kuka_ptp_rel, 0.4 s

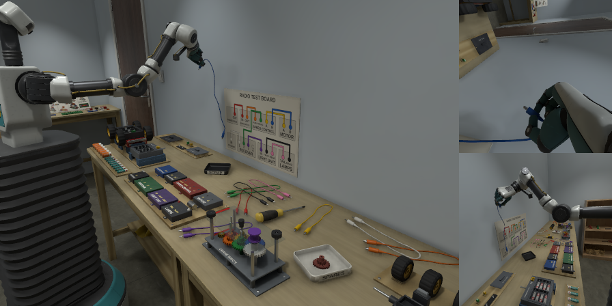R joints 85 21 59 45 -91 -84, 712 -350 481, 72 -16 -67, 30 95 9, 0, tips 21 36 106, 19 56 108, 7 45 62, -10 43 56, -22 42 51. Torso joints 341. Base. Camera -439 -1449 533, 74 60 -31, 63 -78 -3

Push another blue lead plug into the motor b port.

PTP_REL {A1 0.04, A2 -0.01, A3 -0.18, A4 0.12, A5 0.11, A6 -0.79}
GRIP(0.4)
SET_thumb({thumb_x -1.5, thumb_y -8.1, thumb_z 6.0})
SET_index({index_x -2.0, index_y 7.0, index_z 6.0})
SET_middle({middle_x 0.0, middle_y 1.2, middle_z -0.7})
SET_little({little_x -1.0, little_y 0.0, little_z 0.0})
